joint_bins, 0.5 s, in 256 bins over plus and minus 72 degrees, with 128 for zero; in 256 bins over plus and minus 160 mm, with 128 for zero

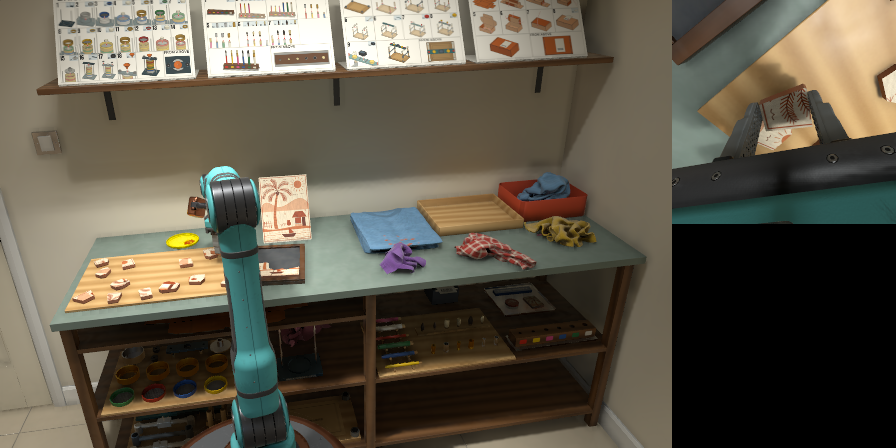R joints -47 2 107 0 71 -58, 472 439 69, -1 0 -100, -97 -25 1, 51. Base. Camera -784 -725 905, 79 45 -42, 48 -88 -3

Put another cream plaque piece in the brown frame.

146 131 126 128 126 80 103 128 128 128
